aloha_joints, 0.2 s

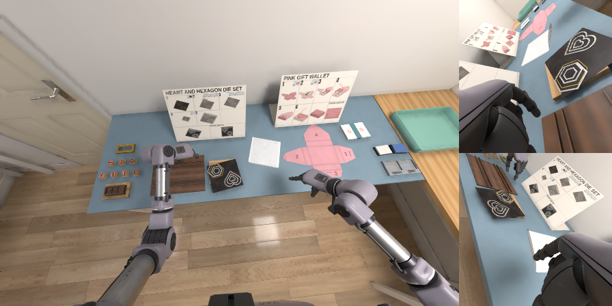R joints -29 56 129 53 -50 -11, 350 -341 137, 0 0 -100, 77 64 0, 69, tips 15 -10 124, 26 104 125, 5 43 79, -11 40 72, -27 37 68. L joints 17 2 90 35 -84 -70, 536 193 79, 17 4 -99, -34 94 -2, 40, tips 15 -9 125, 24 -84 125, 5 -44 74, -11 -40 66, -27 -38 60. Torso joints 621. Base. Head -3 66. Camera 220 -3 831, 41 -2 -91, -5 -100 0
[0.291, 0.034, 1.575, 0.603, -1.473, -1.221, 0.42, 0.015, -0.009, 0.125, 0.024, -0.084, 0.125, 0.005, -0.044, 0.074, -0.011, -0.040, 0.066, -0.027, -0.038, 0.060, -0.498, 0.974, 2.252, 0.932, -0.874, -0.194, 0.72, 0.015, -0.010, 0.124, 0.026, 0.104, 0.125, 0.005, 0.043, 0.079, -0.011, 0.040, 0.072, -0.027, 0.037, 0.068, 0.621, 0.000, 0.000, 0.000, -0.052, 1.150]

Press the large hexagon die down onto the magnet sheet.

[0.290, 0.034, 1.576, 0.603, -1.473, -1.221, 0.42, 0.015, -0.008, 0.125, 0.024, -0.084, 0.125, 0.005, -0.044, 0.075, -0.011, -0.040, 0.066, -0.027, -0.038, 0.060, -0.498, 0.974, 2.252, 0.932, -0.874, -0.194, 0.74, 0.015, -0.012, 0.123, 0.026, 0.105, 0.125, 0.005, 0.043, 0.075, -0.011, 0.039, 0.068, -0.027, 0.038, 0.060, 0.621, 0.000, 0.000, 0.000, -0.054, 1.150]
